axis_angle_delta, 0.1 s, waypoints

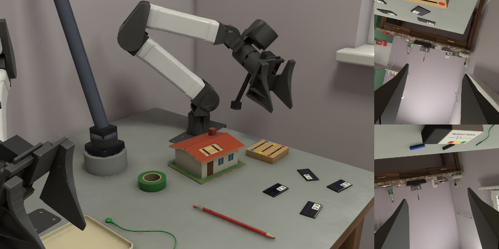R 282 -333 119, 84 27 -47, -31 95 0, 75. L 280 336 113, 86 -31 -40, 32 95 -7, 68. Camera 670 -586 448, -55 75 -37, 81 59 -1

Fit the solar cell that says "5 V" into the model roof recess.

left position: 0.4 -0.5 -0.1; rotation: -0.54 0.77 0.34 2.7
